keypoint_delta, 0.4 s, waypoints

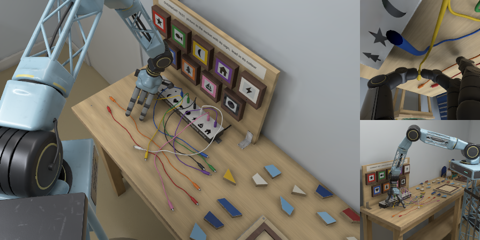R -168 1122 964, -34 94 2, -21 -5 -98, 4, tips 0 -16 157, 30 96 175, 0 11 160, -30 103 173. Base. Camera 1156, 0 80 60, 100 0 0

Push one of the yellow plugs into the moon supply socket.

R493483501499500495501500504t500510495i500500501m500485491r500494503 B500500500
